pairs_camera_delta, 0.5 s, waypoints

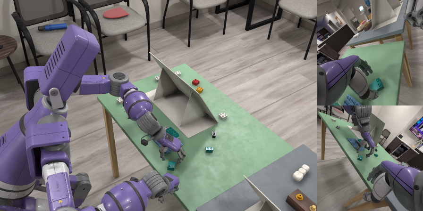R 27 339 1268, 1 76 65, 53 -55 65, 36, tips 15 21 124, 24 73 126, 6 72 125, -10 40 66. L 56 236 1472, 1 76 65, -99 -10 13, 52, tips 15 -13 124, 24 -80 126, 7 -80 125, -10 -40 66. Base. Camera 1913, -1 -76 -65

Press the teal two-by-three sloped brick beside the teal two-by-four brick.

R: position x=+0 y=+0 z=+0 grip=+1 thumb thumb_x=+0 thumb_y=+0 thumb_z=+0 index index_x=+0 index_y=+0 index_z=+0 middle middle_x=+0 middle_y=+1 middle_z=+0 ring ring_x=+0 ring_y=+0 ring_z=-1 | L: position x=+1 y=+12 z=+9 rotation rx=-0.4 ry=+1.1 rz=+0.9 grip=+1 thumb thumb_x=+0 thumb_y=+0 thumb_z=+0 index index_x=+0 index_y=+0 index_z=+0 middle middle_x=+0 middle_y=-1 middle_z=+0 ring ring_x=+0 ring_y=+0 ring_z=-1 | base forward=+0 left=+0 turn_left=+0.0
